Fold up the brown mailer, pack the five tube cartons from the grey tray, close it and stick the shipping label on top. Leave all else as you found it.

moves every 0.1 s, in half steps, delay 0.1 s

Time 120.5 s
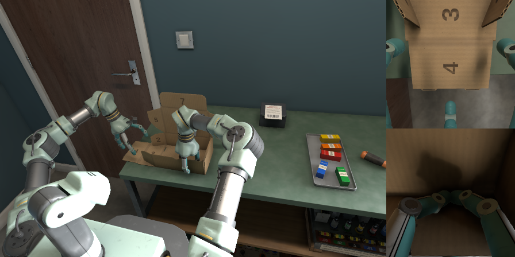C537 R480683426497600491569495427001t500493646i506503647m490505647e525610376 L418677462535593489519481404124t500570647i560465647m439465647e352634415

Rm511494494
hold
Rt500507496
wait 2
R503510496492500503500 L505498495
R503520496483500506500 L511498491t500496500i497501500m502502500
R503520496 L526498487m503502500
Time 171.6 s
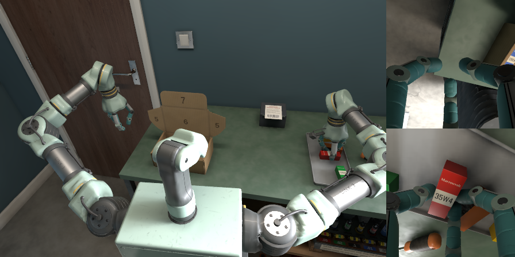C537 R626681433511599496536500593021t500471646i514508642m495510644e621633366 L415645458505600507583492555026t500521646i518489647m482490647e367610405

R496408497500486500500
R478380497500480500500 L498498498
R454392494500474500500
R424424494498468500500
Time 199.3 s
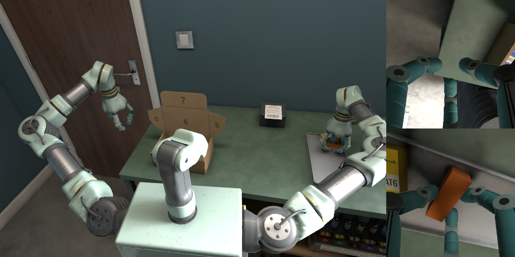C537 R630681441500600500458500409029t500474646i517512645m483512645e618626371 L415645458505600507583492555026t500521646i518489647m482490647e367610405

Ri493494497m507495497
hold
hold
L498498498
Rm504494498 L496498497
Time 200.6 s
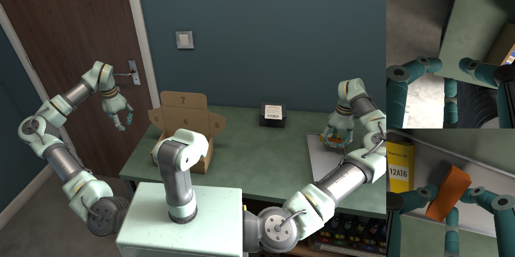C537 R629669441500600500458500409027t500474646i515512645m485511645e616619372 L415645458505600507583492555026t500521646i518489647m482490647e367610405

R417424485500496500500
R393458482
R378484478498496500500
R374492477
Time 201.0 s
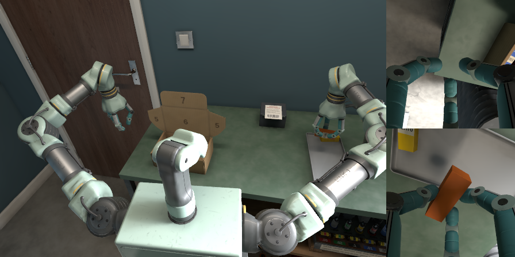C537 R611659438500600500460500408027t500474646i515512645m485511645e615614369 L414645458505600507583492555026t500521646i518489647m482490647e367610405

R372496477500496500500
R374496477
R374496477500496502500
R374494477
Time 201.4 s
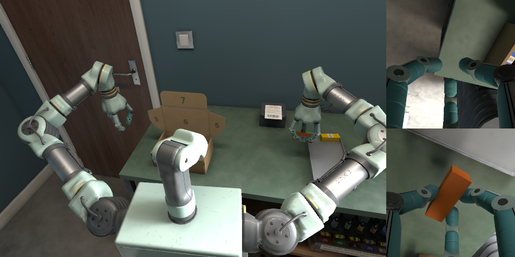C537 R588658434501600500462501407027t500474646i515512645m485511645e614613370 L414645458505600507583492555026t500521646i518489647m482490647e367610405

R374494477500496502500
R374494477
R374494477
R374494477500498502500
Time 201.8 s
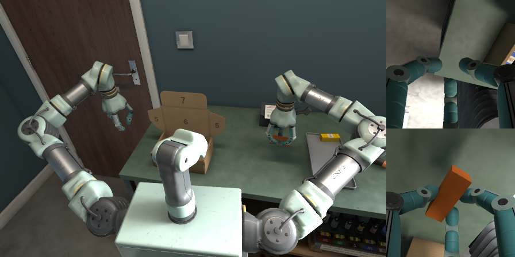C537 R565658430501600500464501407027t500474646i515512645m485511645e609612378 L414645458505600507583492555026t500521646i518489647m482490647e367610405

R374496477500496502500
R374496477
R376496477500496502500 L500498498
R376494479
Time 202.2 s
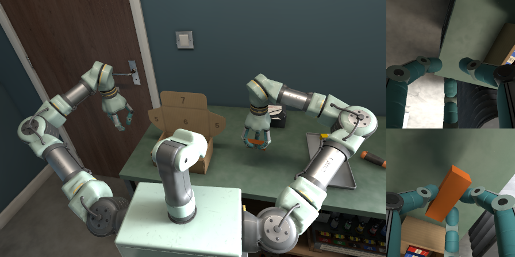C537 R541657427500600500466500406027t500474646i515512645m485511645e599610390 L414645458505600507583492555026t500521646i518489647m482490647e367610405

R375496487500496500500
R373500497
R375504512
R378506524500498502500
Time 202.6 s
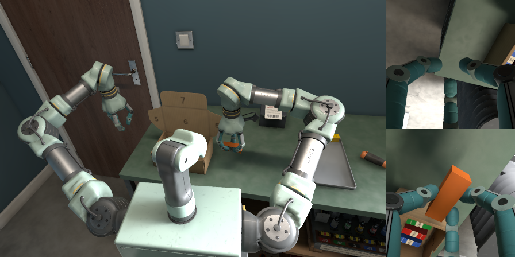C537 R518657426501600500467500405027t500474646i515512645m485511645e582608403 L414645458505600507583492555026t500521646i518489647m482490647e367610405

R379508530
R381508532500496502500i496493497m505495497
R380508534
R380508534
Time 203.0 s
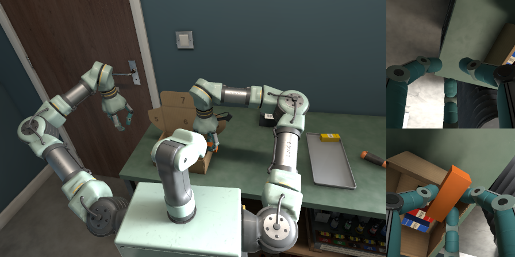C537 R495659433501600499469499405027t500474646i516511645m485512645e561608412 L414645458505600507583492555026t500521646i518489647m482490647e367610405

R380510534502498500500i494495497
R381510532
R381508532502498502500
R389508531502498502500
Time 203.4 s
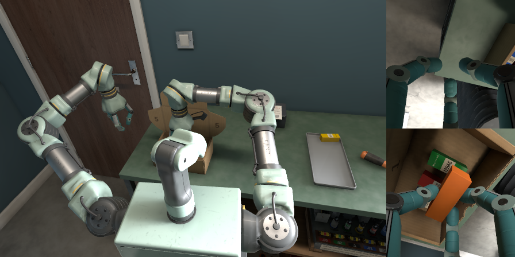C537 R472661439501600499470500405026t500474646i515512645m485512645e538609416 L414645458505600507583492555026t500521646i518489647m482490647e367610405

R425504520
hold
R496496499
hold
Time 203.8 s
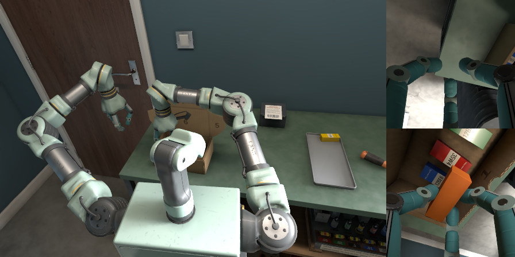C537 R462662442501600500471500404026t500474646i515512645m485512645e527610416 L414645458505600507583492555026t500521646i518489647m482490647e367610405

hold
hold
hold
R503498496
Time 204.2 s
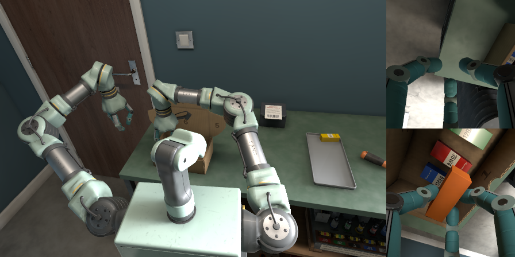C537 R462662442500600500471500404026t500474646i515512645m485512645e528610416 L414645458505600507583492555026t500521646i518489647m482490647e367610405

R504498497
hold
hold
Ri496494497
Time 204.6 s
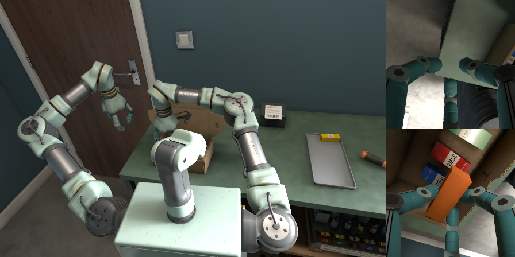C537 R463662442500600500471500404026t500474646i515512645m485512645e528610416 L414645458505600507583492555026t500521646i518489647m482490647e367610405

hold
hold
R502536498
R502570498
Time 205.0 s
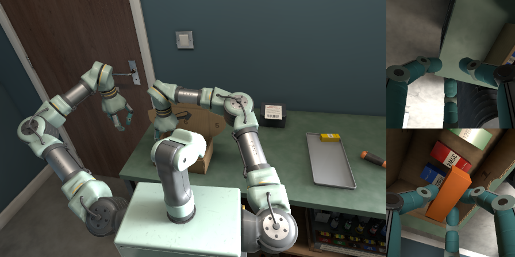C537 R463664442500600500471500404026t500474646i515512645m485512645e528611416 L414645458505600507583492555026t500521646i518489647m482490647e367610405

R502578498
R502552498i495494497m504495497
Rt500506498i499496499m500497499
R503506496t500500499i506500501m494501501
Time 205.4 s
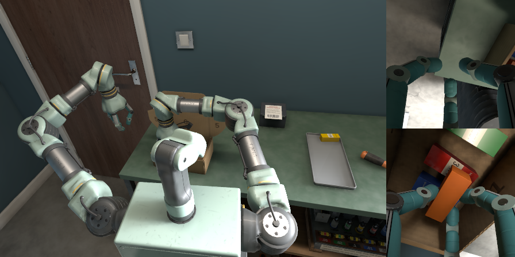C537 R463675443500600500471500404027t500474646i515512645m485512644e529618419 L414645458505600507583492555026t500521646i518489647m482490647e367610405

Rt500496500i511503502m489503502
Rt500495500i511503502m489503502
Ri510504501m490503501
Ri504502500m496502500
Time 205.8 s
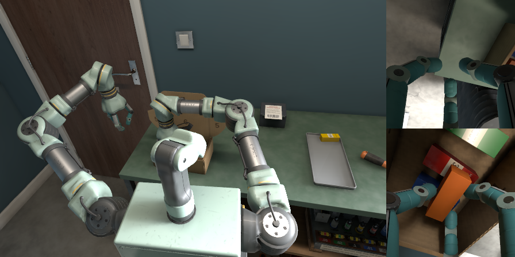C537 R463675442500600500471500404044t500470646i526515647m474515646e529618419 L414645458505600507583492555026t500521646i518489647m482490647e367610405

Rm499500500
Ri499500500
Rt500501500
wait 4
L504496497
hold
hold
